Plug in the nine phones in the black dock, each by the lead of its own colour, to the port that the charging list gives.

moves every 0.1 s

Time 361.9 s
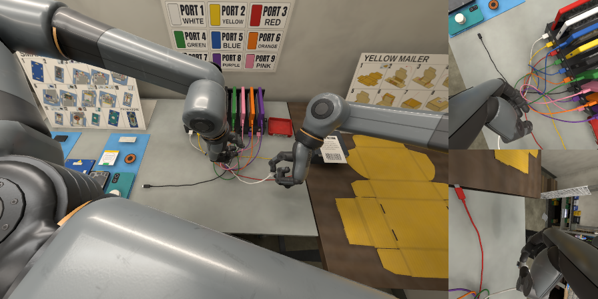C557 R536615302431572505533538414000t516534607i525556609m506545563r486543556e617540264 L510604318574564520564424506015t517469623i525437624m506437625r487460567e413522317 E518558

R493495517509478504500t503508496i499491494
R492495517510478504500
R492496517510478504500
R491496517509478504500
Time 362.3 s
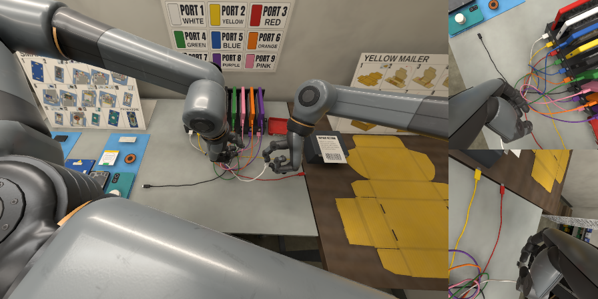C557 R532612309427568490556552435000t516534607i525556609m506545563r486543556e612540271 L510604318574564520564424506015t517469623i525437624m506437625r487460567e413522317 E518558

R491497517509478503500
R490497517510478503500
R489498516510478504500 L501500500
R489499516509478504500 L501500500
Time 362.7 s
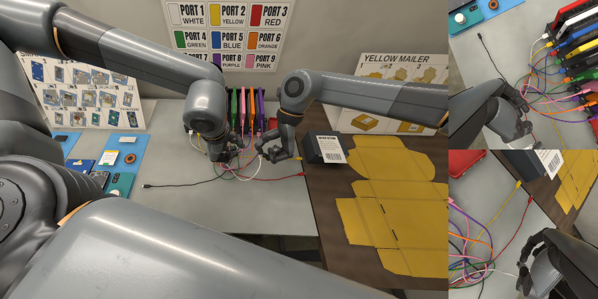C557 R528611315428566477569561461000t516534607i525556609m506545563r486543556e607541277 L510604318574564520564424506015t517469623i525437624m506437625r487460567e413522317 E518558

R489500516508481503500 L502500501500500501500
R488500515507485503500e486497512 L502501502499500502500
R487501513504491502500e486498511 L502501502e507496502
R488501512502496501500 L503500502500500502500e507497504
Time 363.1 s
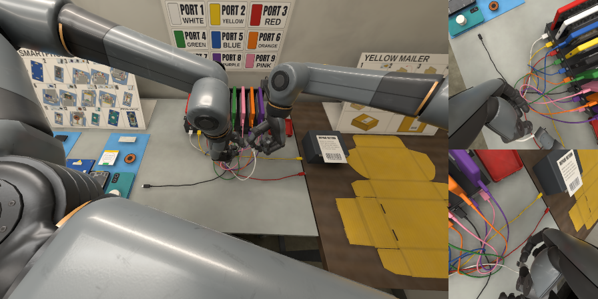C557 R523612322432565466572567484000t516534607i525556609m506545563r486543556e600540283 L511605319573566520566425507015t517469623i525437624m506437625r487460567e415521318 E518558

R489501510 L503500501500500502500e506499504
R492502508 L502501501
R494501505 L501500501500500501500
R496500503
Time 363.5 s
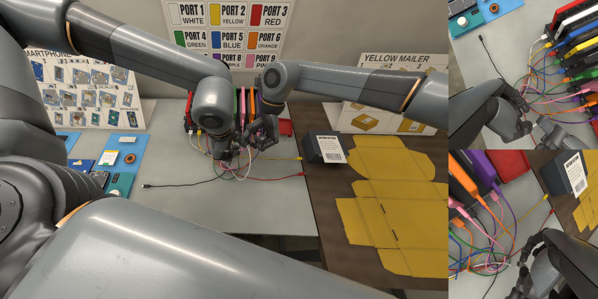C557 R519612325432565466572567485000t516534607i525556609m506545563r486543556e596541286 L512605319571567520568427507015t517469623i525437624m506437625r487460567e417521319 E518558

hold
L501500500
hold
L500500500
L500500500
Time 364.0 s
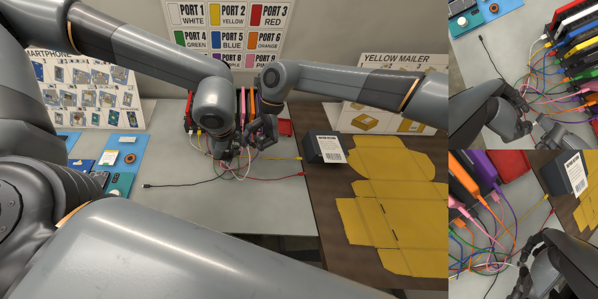C557 R519612325432565467572567485000t516534607i525556609m506545563r486543556e596542286 L512605320571567520568427507015t517469623i525437624m506437625r487460567e417521320 E518558

L501502501500501500500
L504504503500502500500
L508508505500503500500
L511510507500503500500
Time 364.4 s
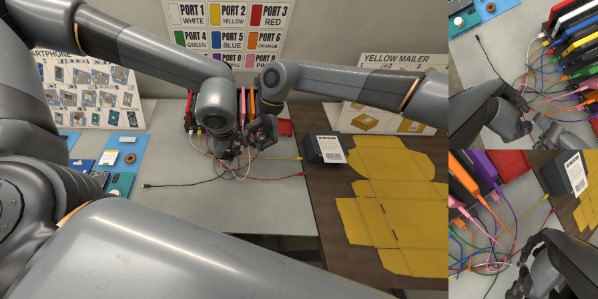C557 R519612325432565467572567485000t516534607i525556609m506545563r486543556e596542286 L514607321572567518568427505015t517469623i525437624m506437625r487460567e419522321 E518558

L511510507
L509509506
L506506504
L504503503t500501501
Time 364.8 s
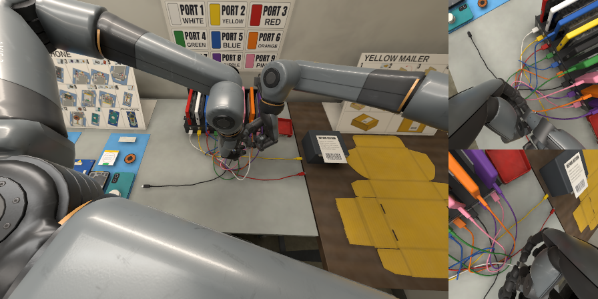C557 R519612326432565467572567485000t516534607i525556609m506545563r486543556e596541286 L518610323572567517568427504015t516469623i525437624m506437625r487460567e424524324 E518558

hold
hold
L500500500t501497500i500502500m500503500
Lt501493500i500504500m500505500
Lt501498500m500505500
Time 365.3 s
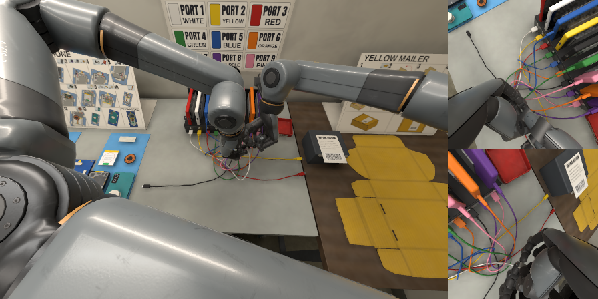C557 R519612325432565467572567485000t517534607i525556609m506545563r486543556e596542286 L518611324572567517568426504013t516468624i525439624m506439625r487460567e424524324 E518558

Li500504500m500505500
Li500504500m500505500
Li500504500m500505500
Lt501497499i500501500m500503500
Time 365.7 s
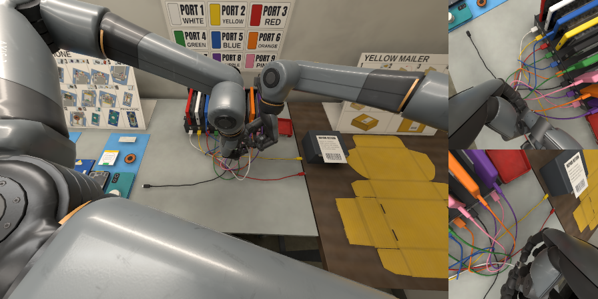C557 R519612325432565467572567485000t517534607i525556609m506545563r486543556e596542286 L518611324572567517568427504008t516469624i524443625m506445625r487460567e424524324 E518558

Lt501492498i500502499m500502499
Lt501486496i500505498m500504497r500500497
Lt502482494i499508497m500506496
Lt502486496i499507498r500500497
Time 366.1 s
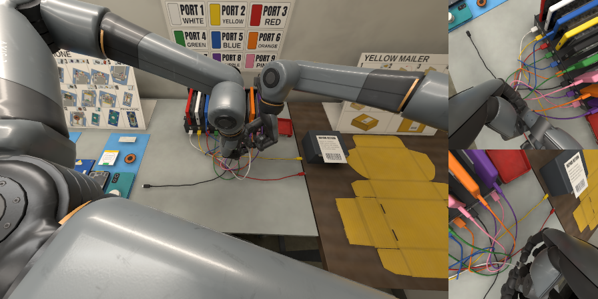C557 R519612325432565467572567485001t517533608i525556608m506545563r486543556e596542286 L518611324572567517568427504002t516464623i524444624m506448624r487460564e424524324 E518558

Lt502490497i500505498m500503498r500500497
Lr500500497
Lm500503499r500500497
Lt502488496i500506498m500504498r500500497
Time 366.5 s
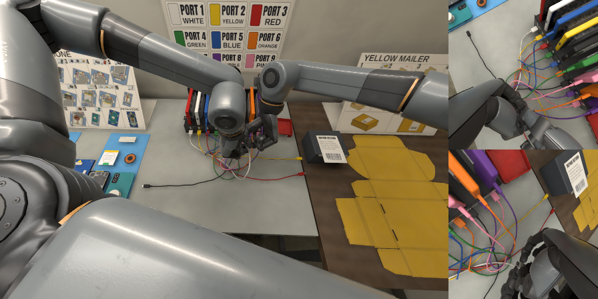C557 R519612325432565467572567485001t517533608i525556608m506545563r486543556e596542286 L518611324572567517568427504002t516464623i524444624m506447624r487460561e425524324 E518558

Lt502487496i499507498m500505498
Lt502485495r500499498
Rt502507497i500494496 Li499508497r500499498
Rt501502499i500498499 Lm500505497
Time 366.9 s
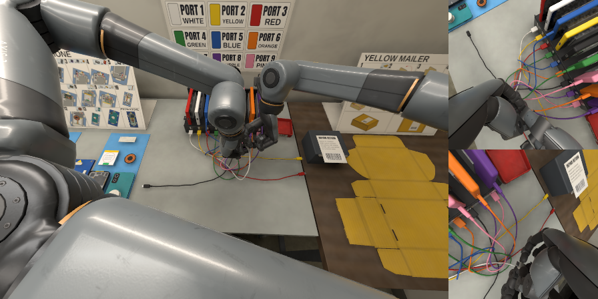C557 R519612325432565467572567485001t517533608i525556608m506545563r486543556e596542286 L518611324572567517568427504001t516463623i524444625m506448624r487459558e425524324 E518558

Rt500499500i500501500 Lr500499499
Rt500499500i500502500 Lt502490497i500505498m500503498
Rt499498500i500503500 Lr500499499
Rt499497500i500503500
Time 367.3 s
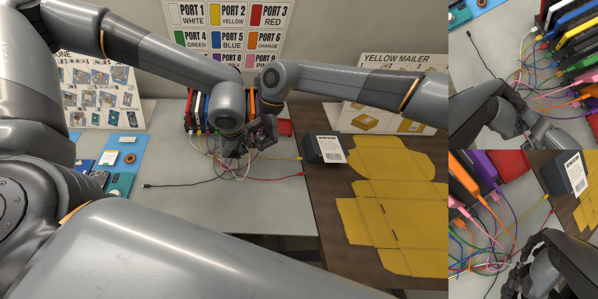C557 R519612325432565467572567485003t518532608i525557608m506545563r486543556e596542286 L518611324572567517568427504002t516463623i524444624m506447623r487458557e424524324 E518558

Rt499495499i500506500m500500502r500499502
Rt499495500m500499505r500499505
Rm500498507r500498508
Rm500499507
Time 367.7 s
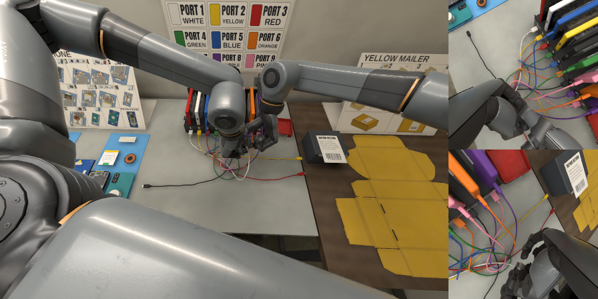C557 R519612325432565467572567485010t517527608i525563608m506544568r487541561e596542286 L518611324572567517568427504001t516463623i524444624m506447623r486458556e424524324 E518558

Rm500500506r500499505
Rt500499500i500500501r500500503
hold
Rm500500501r500500501
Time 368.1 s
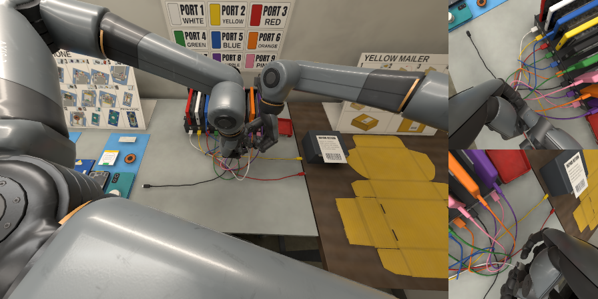C557 R519612325432565467572567485010t517527608i525563609m506544574r487540566e596542286 L518611324572567517568426504001t516463623i524444624m506447624r486458556e424524324 E518558

Rt501500500
hold
Rt500501500
Lt502488496i499506498m500505498
R502499501 Lt503481493i499510496m500508496r500500501
R504497503 Lt503479492i499511496m500509496
R509494505
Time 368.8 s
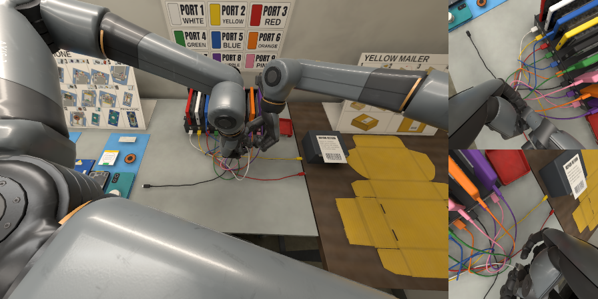C557 R520611326432565467572567485009t518527608i525563609m506543575r487540566e596541286 L518611324572567517568426504000t516462623i524444624m506448623r486458557e424524324 E518558

R514492506 L499500500500500501500
R518492506t500501500 L496500502500500504500r500500499
R521493504500502498500t500502500 L491500504500500508500
R522494502499506495500 L482501508499500514500t503479492
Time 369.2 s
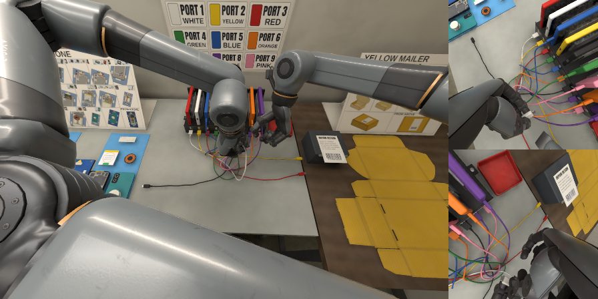C557 R529608329433567468573566483008t517529608i525563609m506543575r487540566e599539284 L515611325566573517574433504000t516462623i524444624m506448624r486458556e425524324 E518558

R522495500498511492500 L473502512499499519500
R521496498497516489500 L467503515499499521500t504478491i499513495m500510495e509491500
R521497496497519488500 L465504516500499522500t504475489i499514494m500512494e510493501
R521499494496519487500 L465505518500499523500t505472487i499516493m500513493e511497503
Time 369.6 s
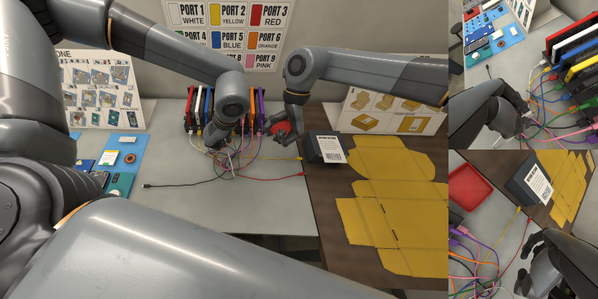C557 R538607328438576481576553462008t518529608i525563609m506543575r487540566e602535281 L500613332539590517591459506000t516462623i524444624m506448624r486458556e428521325 E518558

R522500494496519486500 L465506519499499523500t505471486i499517493m500513493
R521502494497519486500 L466508520500499523500
R519504492497520487500 L466509521500499522500t505471486
R518506491496520487500 L468510522500499520500m500513493
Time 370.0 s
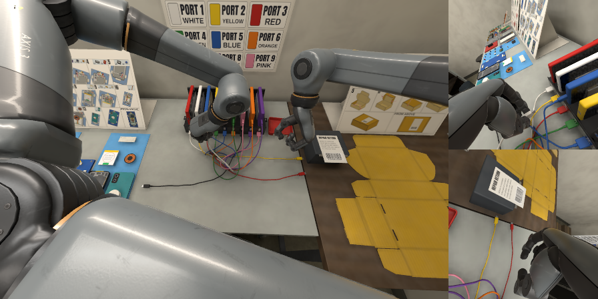C557 R548608325451587494570535437008t517529608i525563609m506543575r487540566e604532279 L484617341508598516599491508000t516461623i524444625m506449623r486458556e433522327 E518558

R518507491496519487500 L471511523500500517500
R517509492496519487500 L478511522500500511500
R517510492496519486500 L484509520500500506500t504473488i499516494m500512494
R516511491496519486500e499499501 L490506515t504476489i499515494m500510494r500499500
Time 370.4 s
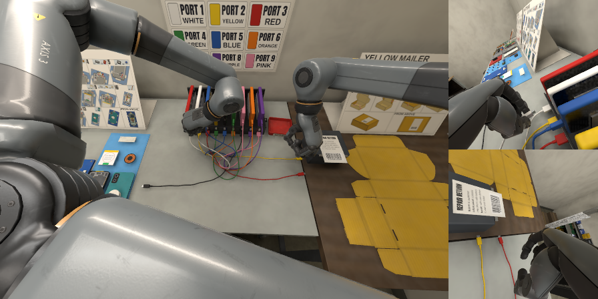C557 R556613322469595500554518418008t517529608i525563609m506543575r487540566e604532278 L474621350494599515600505508000t516461623i524444625m506449624r486458556e436525328 E518558

R515511491497519487500e498499502 L496504509t504479491i499513495m500509495
R515512492497519487500 L499502504t504478491
R515514492497520487500
R514515493497520487500
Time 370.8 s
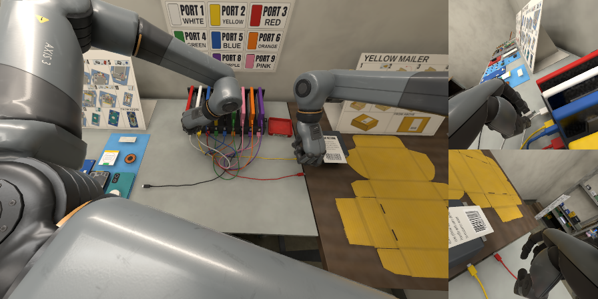C557 R563619318489599502529505405008t517529608i525563609m506543575r487540566e604533279 L474622352494599516600505508000t516462623i524444625m506449624r486457556e436525329 E518558

R513515494496519487500
R512516494496519486500
R510518495497519486500
R509520495497518488500
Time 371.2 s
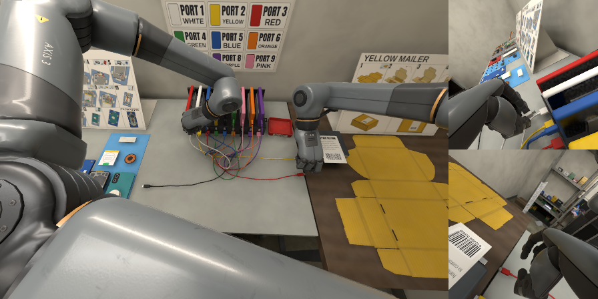C557 R569626316510599497501496400008t517529608i525563609m506543575r487540566e602537281 L474622352494599516600505508000t516462623i524444625m506449624r486457556e436525328 E518558

R508520496498516490500
R507521497498511493500
R505520498499506496500
R503517498
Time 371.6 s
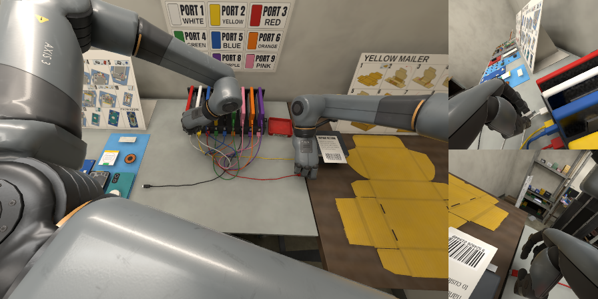C557 R571635314518598492486494401008t517529608i525563609m506543575r487540566e600543283 L474622351494599516600505508000t516462623i524444625m506449624r486457556e436525328 E518558

R502514499
R501510499
R500506500
hold
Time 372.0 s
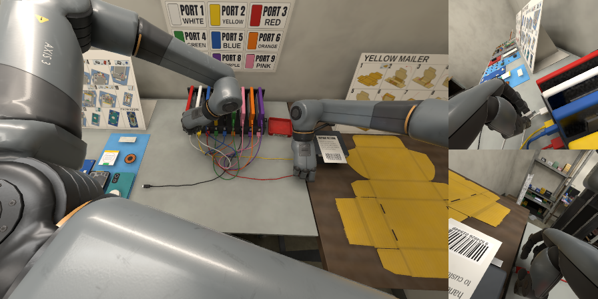C557 R572639314518598492486494401008t517529608i525563609m506543575r487540566e600546283 L474622352494599516600505508000t516462623i524444625m506449624r486457556e436525328 E518558

R500500500
hold
hold
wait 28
L501499505500504501500
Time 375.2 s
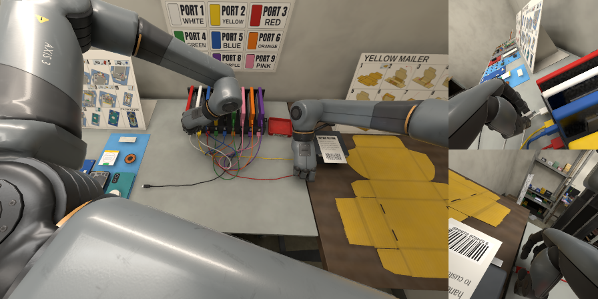C557 R572639314518598492487495401008t517529608i525563609m506543575r487540566e600546283 L474622352494599516600505508000t516462623i524444625m506449624r486457556e436525328 E518558

L501499510500508502500
L501499511501510502500
L500499510501510502500
L500500507500506501500
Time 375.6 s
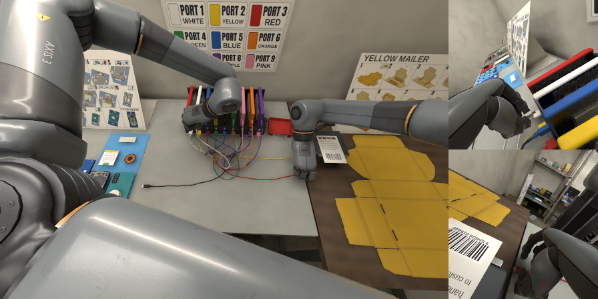C557 R572639314518598492487495401008t517529608i525563609m506543575r487540566e600546283 L474622356493598517600508494000t516462623i524444625m506449624r486457556e437524328 E518558

L500500505
L500500505
L500500504
L500500503
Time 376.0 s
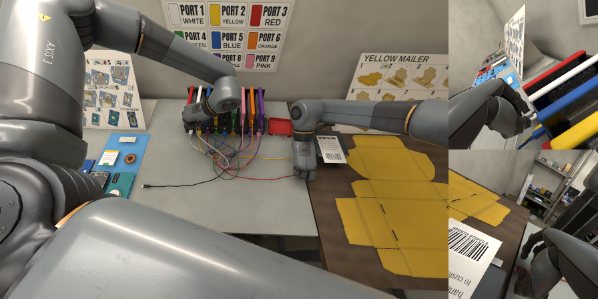C557 R572639314518598492487495401008t517529608i525563609m506543575r487540566e600546283 L474622358493598517599508493000t516462623i524444625m506449624r486457556e437525329 E518558

L500499503
L500499504
L500500505t504475489i499515494m500511494
L500500506t505472487i499516493m500512493
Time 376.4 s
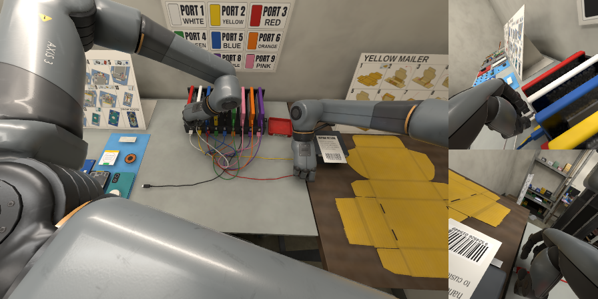C557 R572639314518598492487495401008t517529608i525563609m506543575r487540566e600546284 L474622359493598517599508493000t516462623i524444625m506449624r486457556e437525329 E518558

L500500508t505469485i499518492m500513492
L500500509
L501500510
L502499510
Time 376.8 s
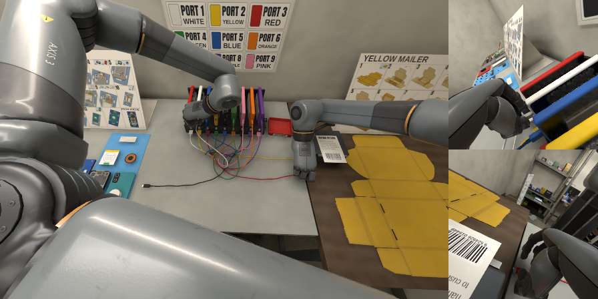C557 R572639315518598492487495401008t517529608i525563609m506543575r487540566e600546284 L474622360493598516599508493000t514462623i524445625m506449624r486457556e438525330 E518558

L502499511
R501501501
hold
hold
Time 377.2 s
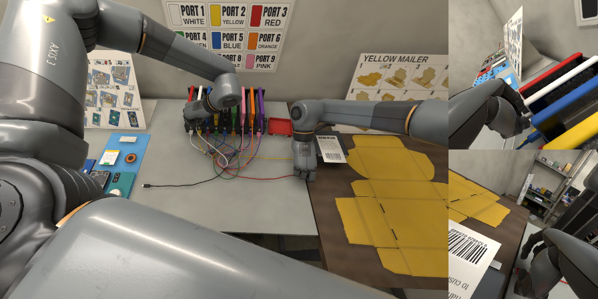C557 R572639315518598492487495401008t517529608i525563609m506543575r487540566e600546284 L474622361493598516599508493000t514462623i524445625m506449623r486457556e438526330 E518558

hold
L501500504t506473488i499515494m500511494r500501501
L501499501t504485495i499507497m500502498r500502504
L501499501500500500500t503500499i500497499m500493500r500501507
R499500501 L500499502t502506501i501494500m500490501r500502509
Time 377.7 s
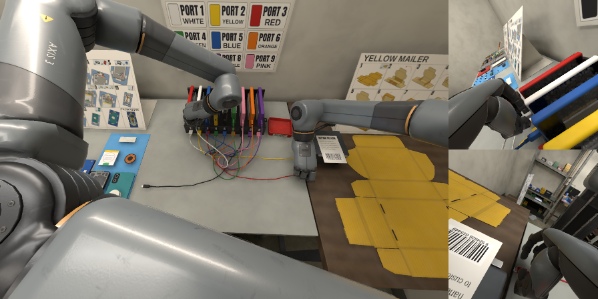C557 R572639314518598492487495401008t517529608i525563609m506543575r487540566e600546283 L474622360493598516599508493001t516462623i524443625m506446624r487458560e438525329 E518558

Lt501507501i501494500m500491501
Lt501506501m500493501
R500500500 Lt500502500i500499500m500498500
Lm500501500
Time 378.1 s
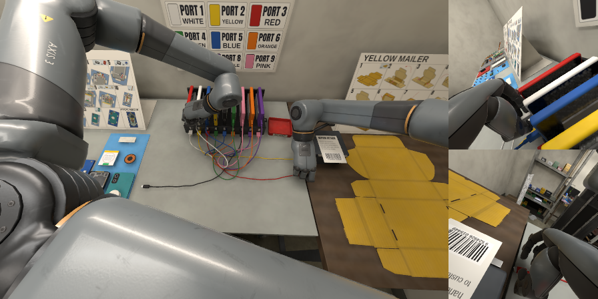C557 R572639314518598492486495401008t517529608i525563609m506543575r487540566e600546283 L474622361493598517599508493015t517469624i525438625m506437625r487460566e438525329 E518558

R500500500500500501500 Lt500501500i500499500m500501500
R500501500501501506500 L500496498i500498500
R501503499503503513500 L500490495m500499500
R502507498504504519500 L503482488e497487495
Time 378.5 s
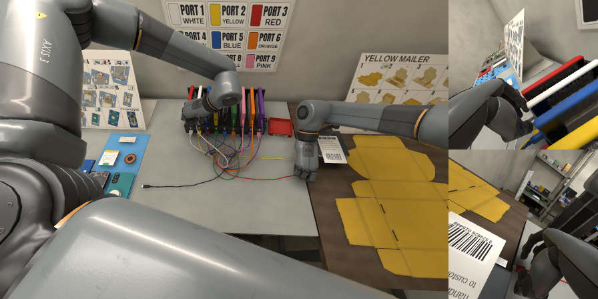C557 R572640314505600495484495401008t517529608i525563609m506543575r487540566e603547281 L474619359493598517599508493016t517469624i525436625m506437625r487460566e437524328 E518558

R501509499504504520500e518508483 L508476481500500498500i500501500e497485494
R501509499502503514500 L513476475500499494500i500501500e490485492
R500508500501501506500 L516480471499498489500
R498506500 L519485470499497483500
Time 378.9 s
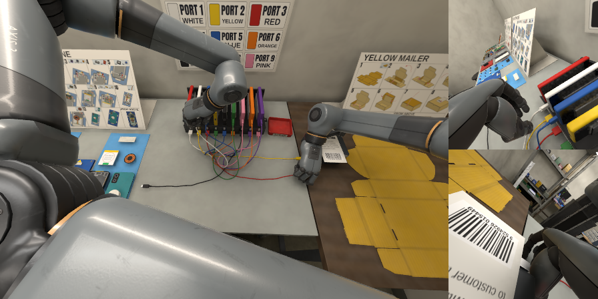C557 R571643314487599498482495402008t517529608i525563609m506543575r487540566e608550276 L481609348505599517600496495016t517470624i525437625m506437625r487460566e432517325 E518558

R498504500t500502500i500497500 L521488470499497480500
Rt500504500i500495500 L523491470499497479500
Ri500495500 L525494470499496478500
Rt500503500i500495500 L527496470499496478500
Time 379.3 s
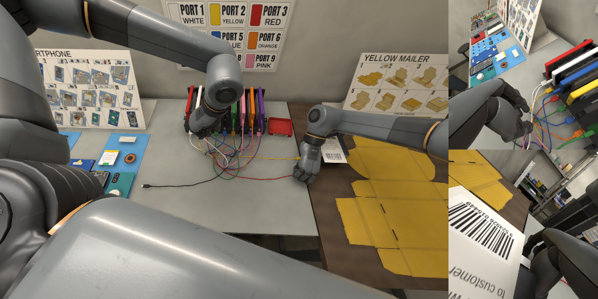C557 R571644314488599498482495402002t517532608i525558609m506543575r487540566e608551276 L492605335535592517594465500016t517470624i525437625m506437625r487460566e423516321 E518558

Rt500502500i500495500 L527497471499497478500
Rt500499499i500498499 L526499472499497478500e488501494
Rt501503498i500496497m500500498r500500498 L526500473499497478500
Rt501508496i499492495m500500497r500500497 L523501477499497479500
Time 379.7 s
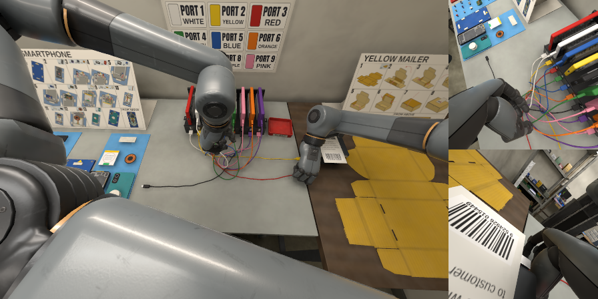C557 R571645314488599498482495402001t517532607i525556609m506544573r487540565e608551276 L504605323561577519578437504016t517470624i525437625m506437625r487460566e418517319 E518558

Rt501510496i499492495m500500497 L518501482499497481500
Rt501511496i499490495m500500497r500500497 L512501488499498485500
Rt502511496m500500497r500500497 L507501493499499490500
Rm500500497 L503501497
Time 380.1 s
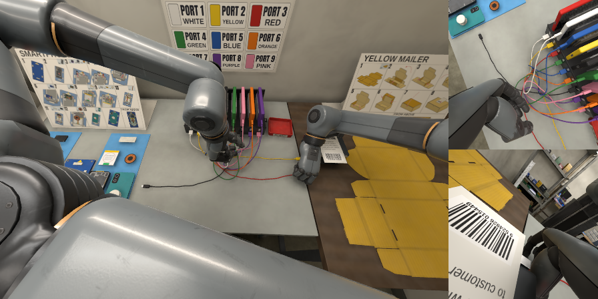C557 R571644314488599498482495402000t517533607i525556609m506544570r487540562e608551276 L509604319574565520565424507016t517470624i525437625m506437625r487460566e414520317 E518558

Rm500500497r500500497
L500500500500500500500
Rm500500497r500501497
R500500500
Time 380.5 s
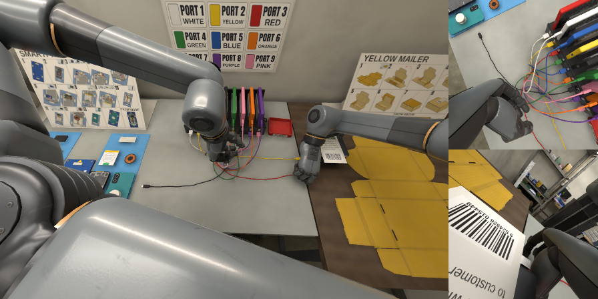C557 R571644314488599498482495402000t517533607i525556609m506544567r487541559e608551276 L510604318574564520564424507016t517470624i525437625m506437625r487460566e413520317 E518558

R500497500
R500493500t502510496m500501498r500501499
R499487500
R497481500500499501500t501509496r500501499 L500500499
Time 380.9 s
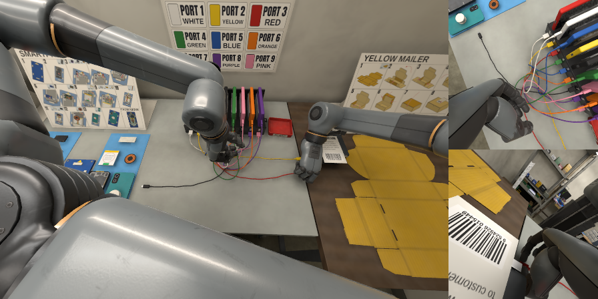C557 R570640314488599498482495402000t517533608i525556609m506545564r487542557e608549276 L510604318574564520564424507016t517470624i525437625m506437625r487460566e413520317 E518558

R495478500502495503500r500501499
R493477500504490505500
R491477500505484507500t502509496i499491494
R489478501506481509500
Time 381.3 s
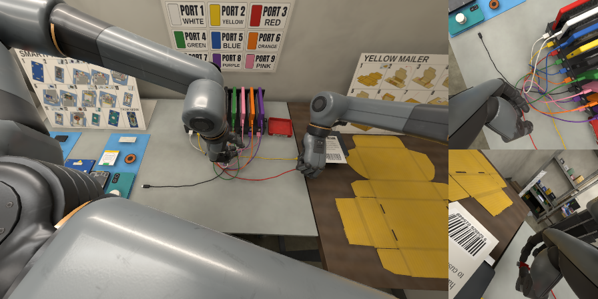C557 R567630314479598501500501400000t517533607i525556609m506545564r486543556e610543274 L510604318574564520564424507016t517470624i525437625m506437625r487460566e413520317 E518558

R487480501507480510500
R485481501507479510500
R483483501507479510500
R482485501507479510500
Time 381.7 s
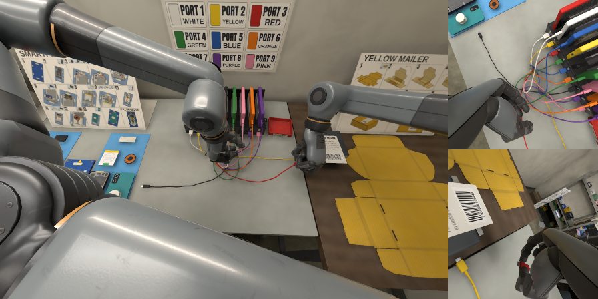C557 R560622315464593503530514406000t517533607i525556609m506545564r486543556e611539272 L510604318574564520564424507016t517470624i525437625m506437625r487460566e413520317 E518558

R480486502507479511500
R479487502507480511500
R479488502507480510500e497493502
R479490502507480510500
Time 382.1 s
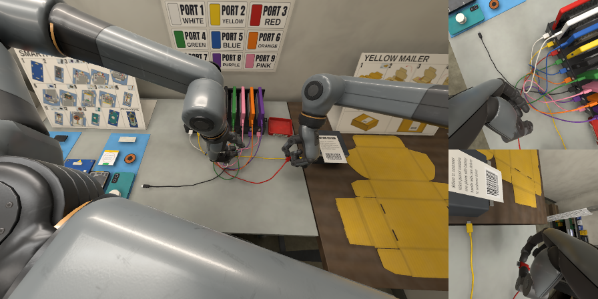C557 R550616316449586499554531421000t517533607i525556609m506545564r486543556e610536273 L510604318574564520564424507016t517470624i525437625m506437625r487460566e413520317 E518558

R478491502507479510500
R477492503507479510500
R477493503507480510500
R477494504508480511500
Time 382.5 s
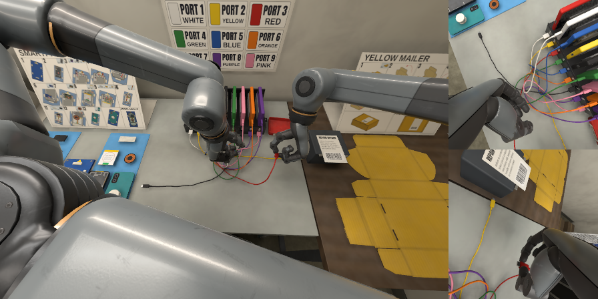C557 R540613317438578490569547445000t517533607i525556609m506545564r486543556e609536274 L510604318574564520564424507016t517470624i525437625m506437625r487460566e413520316 E518558

R477495505508480510500
R476496507507480510500 L501501501
R476498508507481510500 L502501501500500501500
R477500510506483509500 L502501501500500502500
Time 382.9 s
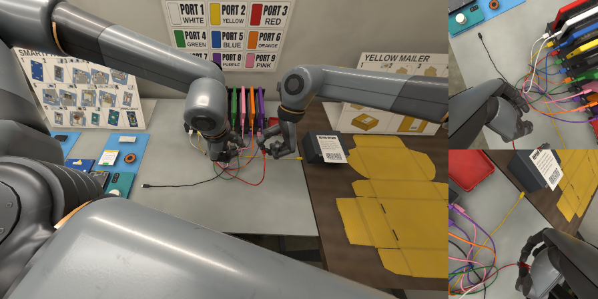C557 R529611320432570478573563472000t517533607i525556609m506545564r486543556e606539278 L510604318573565520565424507016t517470624i525437625m506437625r487460566e414520317 E518558

R478500511505487506500 L503500502
R479501510503493504500 L503500502500500502500
R482502509502497502500 L502500501
R487502509 L502500501500500501500
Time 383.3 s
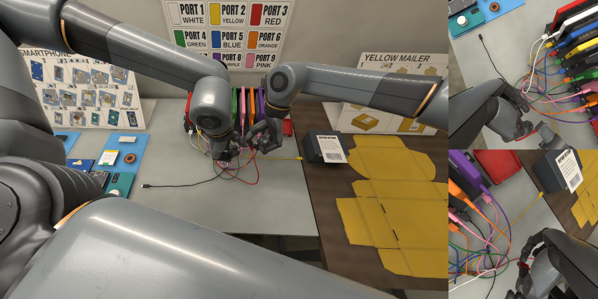C557 R521611323431567473572567482000t517533607i525556609m506545564r486543556e600541283 L511604319572567520567426507016t517470624i525437625m506437625r487460566e416520319 E518558

R492501507 L502500501501500501500
R495501503
R498501501
R499500500
hold
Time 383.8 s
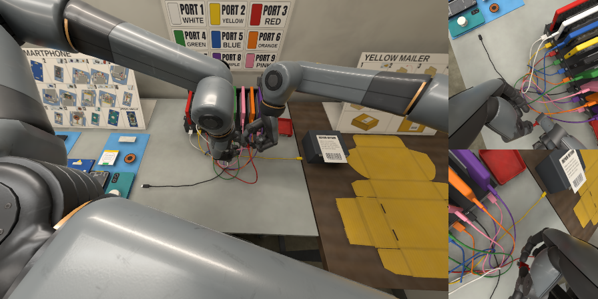C557 R519612325430567474572567482000t517533607i525556609m506545564r486543556e598542285 L511604319571567520567426507016t517470624i525437625m506437625r487460566e417519319 E518558

hold
R500500500 L502502501
L505504503501501499500
L508508505502501497500
L511511507502501497500e510501507
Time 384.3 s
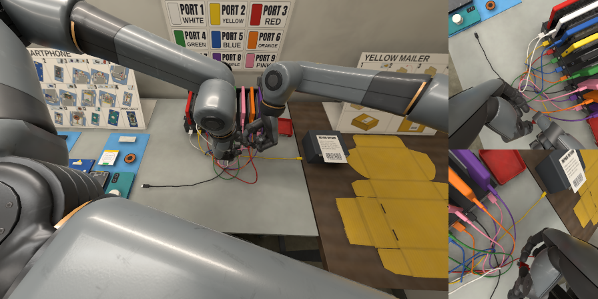C557 R519612325430567474572567482000t517533607i525556609m506545564r486543556e598542285 L514606321573565521566425505016t517470624i525437625m506437625r487460566e419520321 E518558

L511511507e513503509
L510508507e512504508
L507506505e508503505
L504503503
